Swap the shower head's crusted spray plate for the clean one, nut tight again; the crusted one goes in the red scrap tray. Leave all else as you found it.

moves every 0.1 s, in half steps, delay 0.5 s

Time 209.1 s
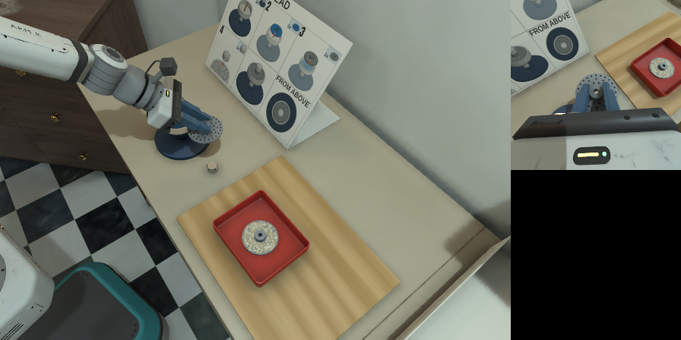C556 R467640377571570510514500401022e375540320

R495516507
hold
hold
hold
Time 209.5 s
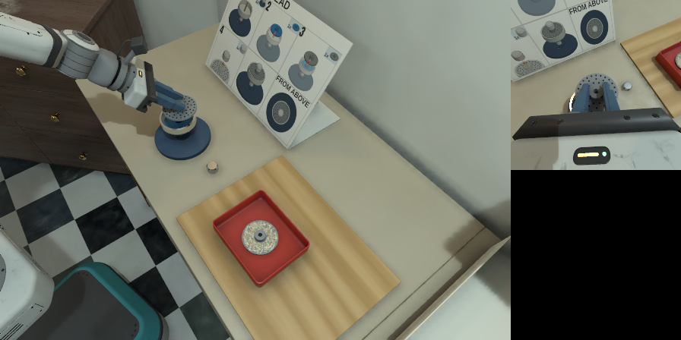C556 R452641392569570520528500404022e371540323

R500502500
R500506500
R498510500
R498512500
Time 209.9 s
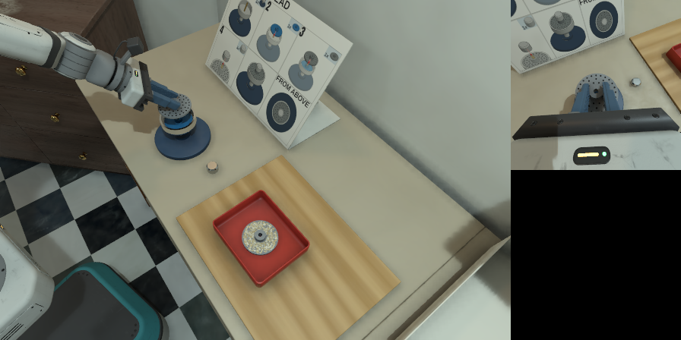C556 R451644393568570521529500404022e371541324

R500512500
R500510500
R500510500
R500510500
R500510500
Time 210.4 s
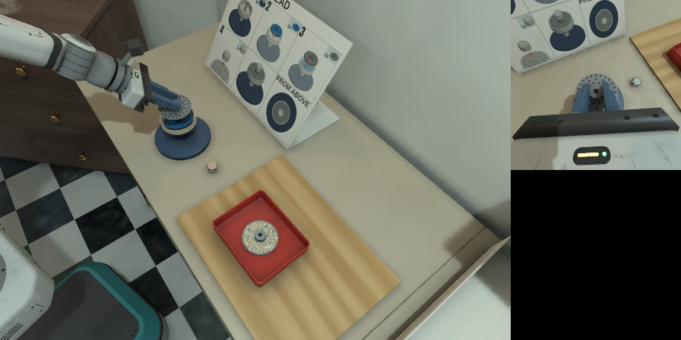C556 R450645393568570521529500404022e372541325

R500512498
R500512500
R500512500
R500510500
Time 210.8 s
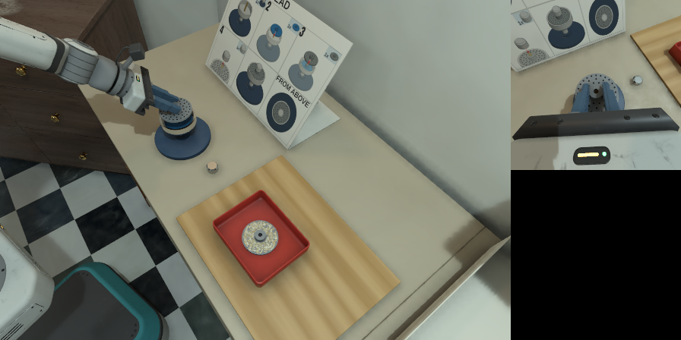C556 R450648393568570521529500404022e373542326

R500510498
R500510500
R500510500
R498510500
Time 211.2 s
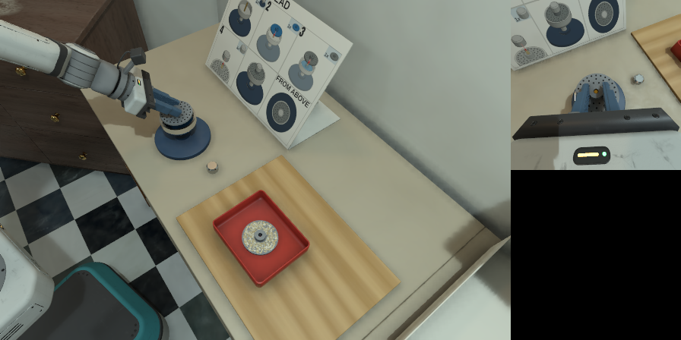C556 R451650393568570521529500404022e374543328

R500510498
R500506500
hold
R500502500500500500500
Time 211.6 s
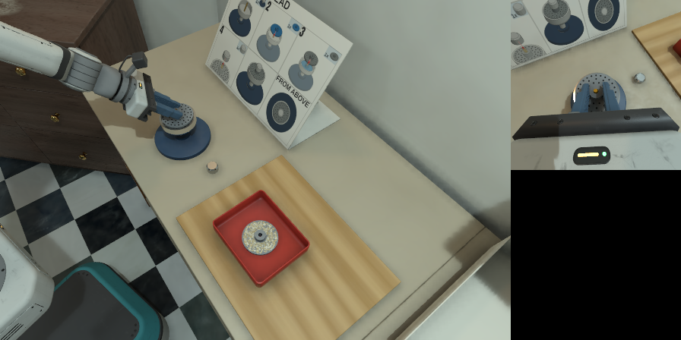C556 R451652393568570521529500404022e375543329

hold
hold
R500502500500500500518
hold
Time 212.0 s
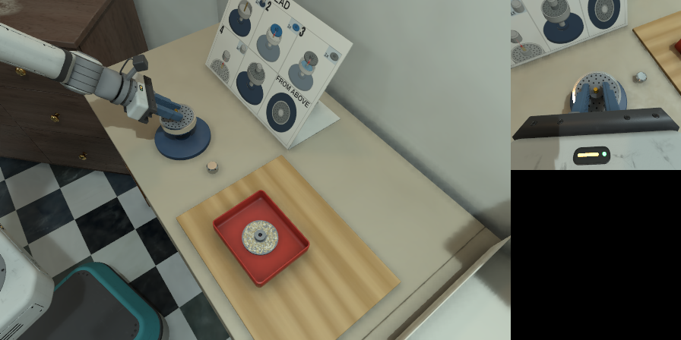C556 R451654393568570521529500404022e375544330

R500502500
hold
R500494498498500502500
R500476498497500508500
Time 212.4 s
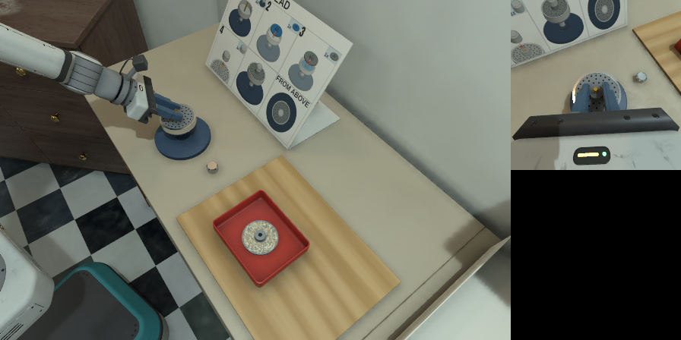C556 R451654393568570521529500404022e375544330

R500460498497502512500
R501454494498502516500
R509462485496502520519
R522478474494502523500
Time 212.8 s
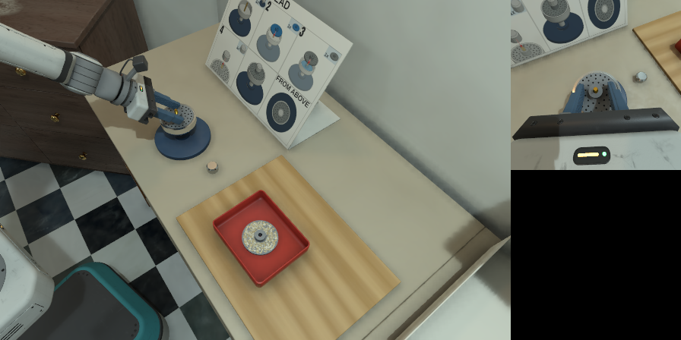C556 R451654393568570521529500404040e375544330

R534494458493504527500
R547506447491504531500
R554512438491504533500
R556514436491502535500
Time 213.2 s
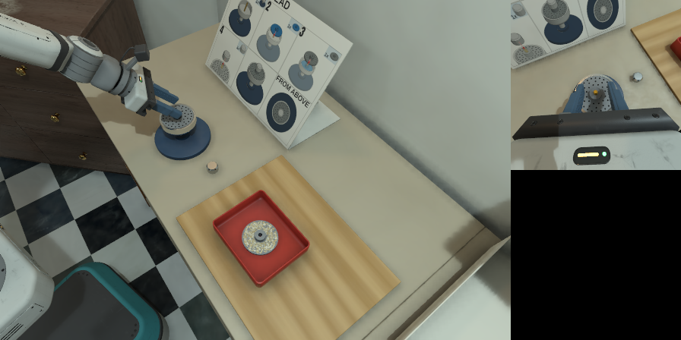C556 R451646392562577519528500404040e373541323

R552518439491502535500
R545530445491504535500
R534548456491504535500
R519568470491504535500
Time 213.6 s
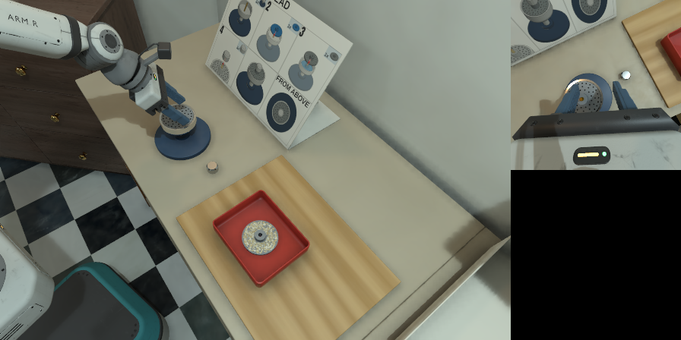C556 R459645383546588513526501403059e379542321

R508578481491504531500
R501570490492504523500
R498550496495502515500
R498524498
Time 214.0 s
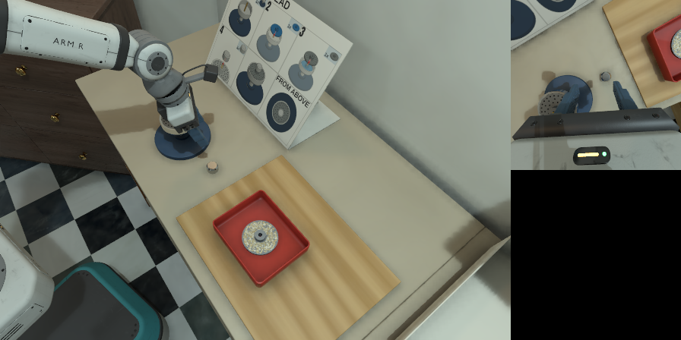C556 R469650371522597507523501403059e392547321

hold
hold
hold
R500514500500500500482
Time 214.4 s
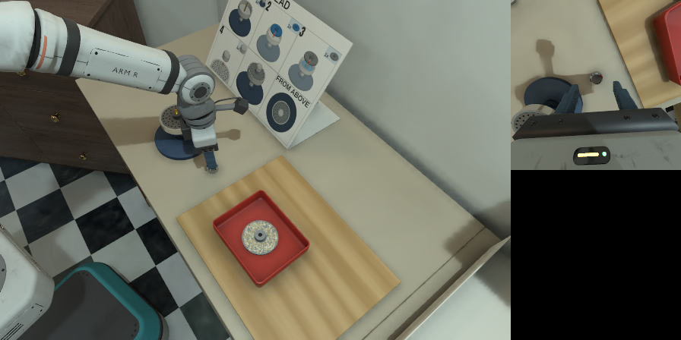C556 R471665367502600501520500402059e404556326

R500528502
R502536502
R502534500
R500526500
